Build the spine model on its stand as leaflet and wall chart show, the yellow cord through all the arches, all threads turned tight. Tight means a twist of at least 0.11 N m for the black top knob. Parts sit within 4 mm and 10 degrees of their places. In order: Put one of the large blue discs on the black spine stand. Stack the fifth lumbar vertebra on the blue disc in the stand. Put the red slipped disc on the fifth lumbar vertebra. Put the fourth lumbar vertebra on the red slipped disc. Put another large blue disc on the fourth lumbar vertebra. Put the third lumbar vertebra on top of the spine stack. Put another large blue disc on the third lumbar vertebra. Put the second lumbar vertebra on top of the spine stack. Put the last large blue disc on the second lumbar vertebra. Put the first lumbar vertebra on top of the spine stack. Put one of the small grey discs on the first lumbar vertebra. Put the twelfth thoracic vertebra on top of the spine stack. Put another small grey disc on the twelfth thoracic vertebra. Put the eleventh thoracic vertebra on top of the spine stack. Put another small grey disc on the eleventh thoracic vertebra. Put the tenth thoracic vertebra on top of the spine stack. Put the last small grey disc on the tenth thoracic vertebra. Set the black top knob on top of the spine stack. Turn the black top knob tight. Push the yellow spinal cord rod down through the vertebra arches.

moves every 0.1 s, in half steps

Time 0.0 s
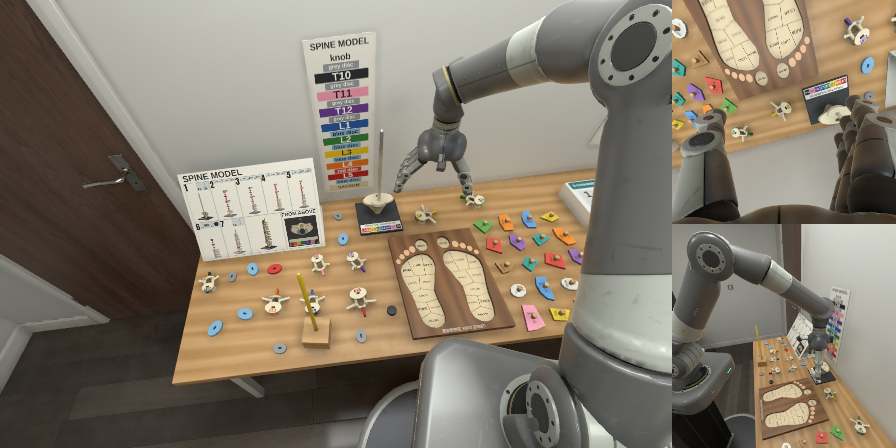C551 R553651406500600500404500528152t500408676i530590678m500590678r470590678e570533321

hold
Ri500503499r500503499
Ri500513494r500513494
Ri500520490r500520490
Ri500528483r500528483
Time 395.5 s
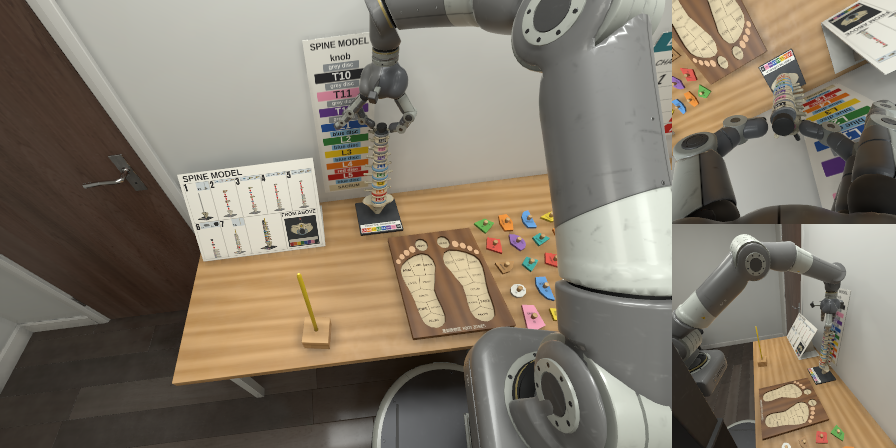C551 R520622432499600501409499541038t500468657i530617663m500529660r470618663e560534343

hold
Rr500505496
R500496500t500505500i500502498m500495500
R498486498500502500500
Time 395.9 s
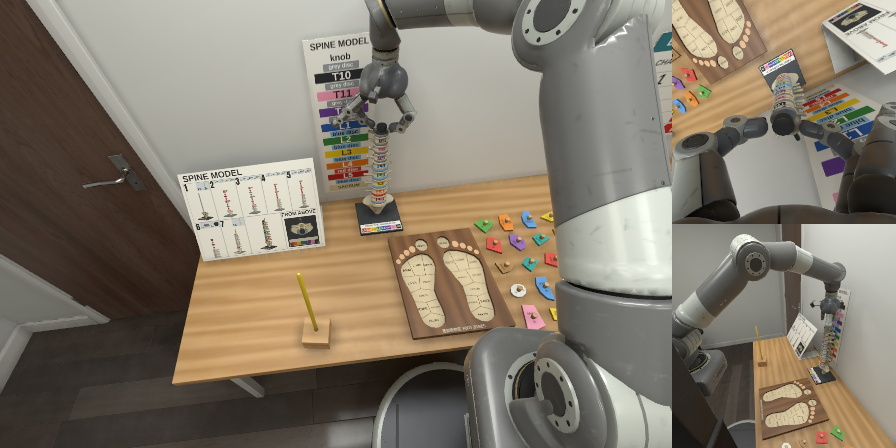C551 R520622432499600501409499541037t500469658i530623658m500529660r470623659e560534343

R495474493t500505500m500495500
R489464479500500498500m500496500
R478458463502496498500t500503500
R458462436504492497500t500498500m500499500
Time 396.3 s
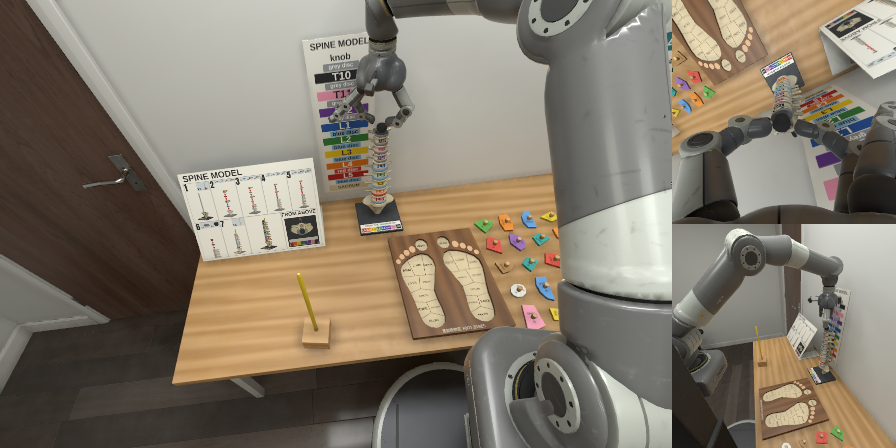C551 R517615428500600501409500541026t500473658i530622660m500523660r470623659e559529339

R444468411506488497500t500502499i500501499m500494498r500500499
R438478396508486497500t500502500i500503497m500500501r500502498
R437486392508486497500t500503499i500502498m500496498r500501499e495442426
R438494388510486497500t500501501i500505496m500503501r500503497e494448424
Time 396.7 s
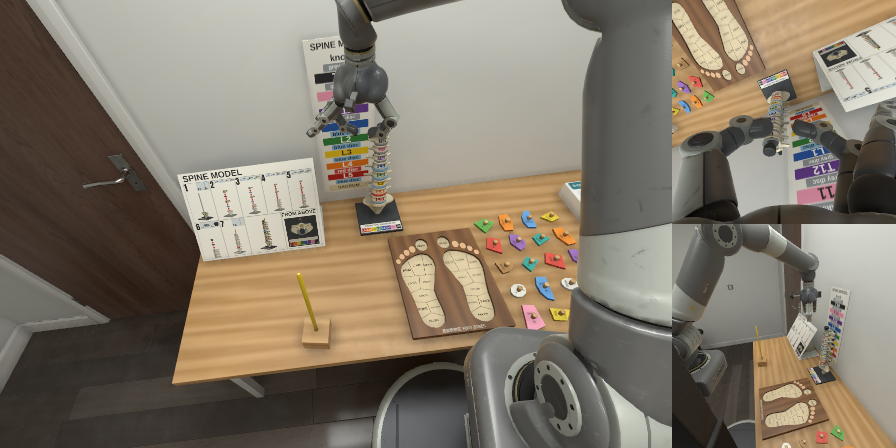C551 R504610406502600507405499531022t500475657i530621660m500520660r470621661e557516323

R442500387512486496500r500505496e490452421
R444506383514486496500e488458419
R448510383514486496500i500501499
R452514382514486496500
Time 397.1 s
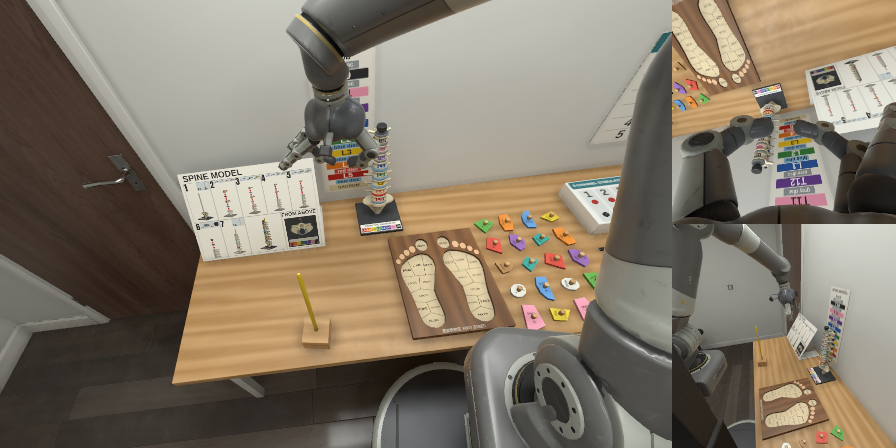C551 R492611381504598518402500521024t500475658i530625657m500523660r470623659e555506305

R456516383514488498500
R458516381514488498500
R458516381514488498500
R456518381514486498500
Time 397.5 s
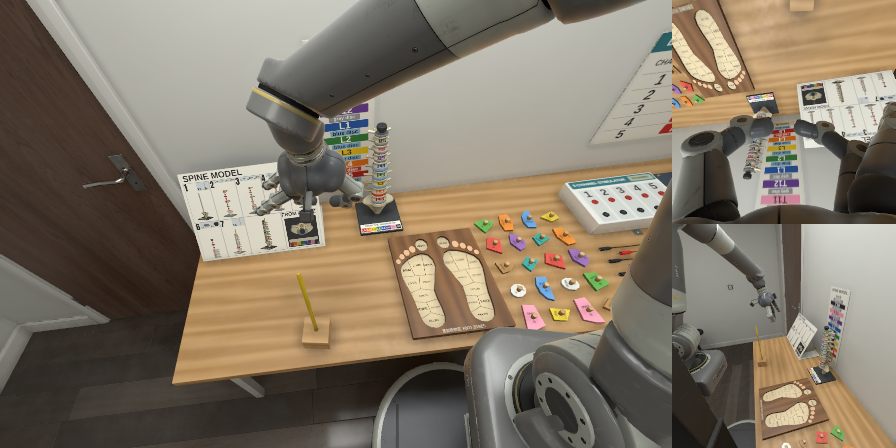C551 R482615355503595530401500512025t500475658i530625657m500523660r470623658e552501288

R458520383514484498500
R459520387512482500500
R462518397510480500500
R467520416506482499500
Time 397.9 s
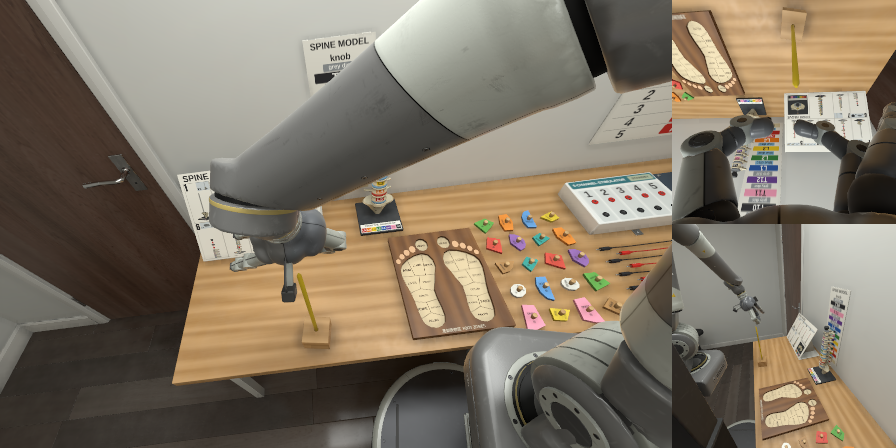C551 R473619331499592540400500498025t500475658i530625657m500523660r470623658e551499279

R475520439504486499500
R483520466502492502500e490502514
R492518485500496502500
R497512496
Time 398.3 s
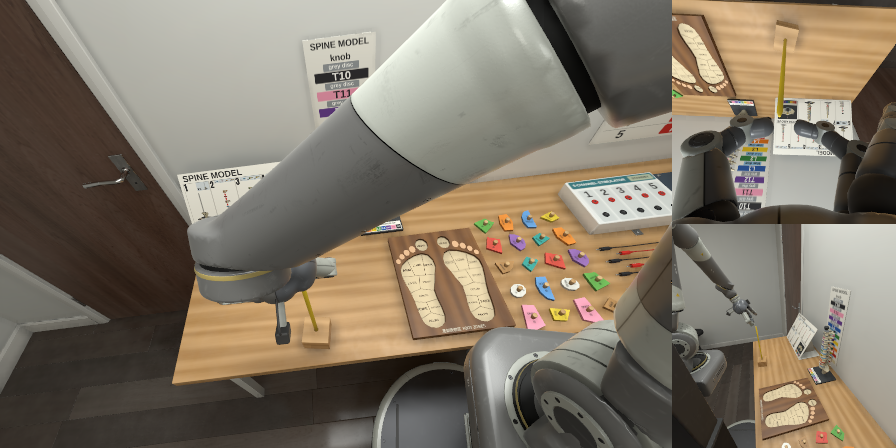C551 R469623322496590542400500491025t500475658i530625657m500523660r470623658e549500281

R498504500500498500500
R500500500
hold
hold
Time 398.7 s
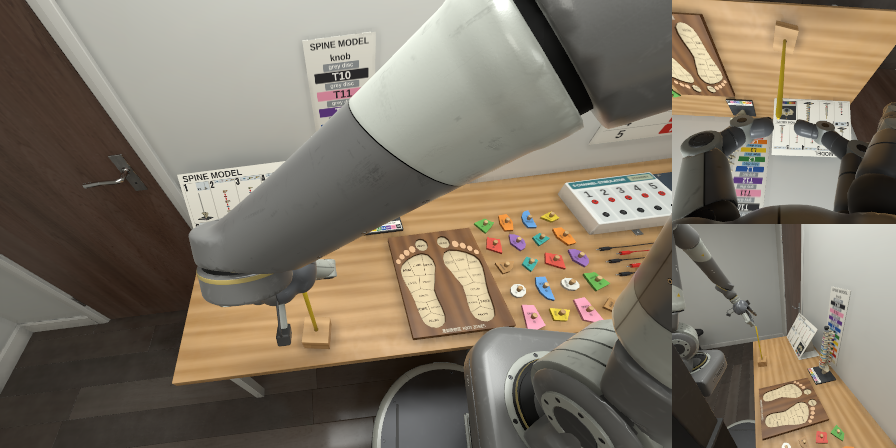C551 R469623322496590542400500490025t500475658i530625657m500523660r470623658e548500281

hold
hold
R500500502
hold
hold
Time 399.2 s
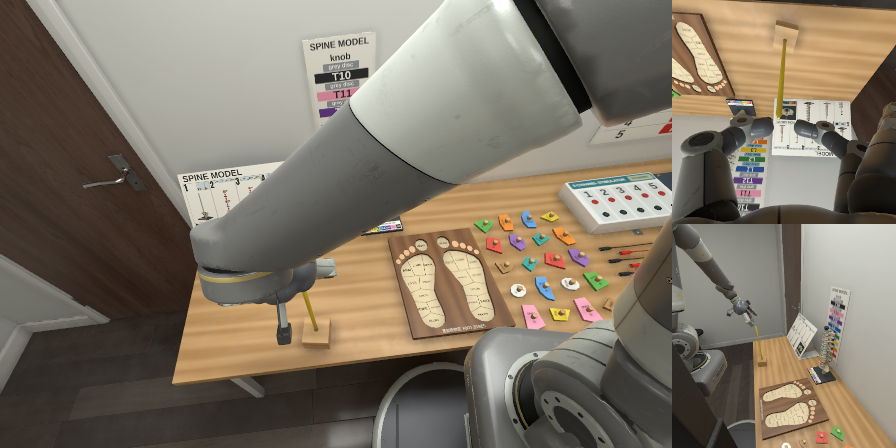C551 R469624322496590542400500491025t500475658i530625657m500523660r470623658e548500281

hold
R505512505
R508526513
R505538519
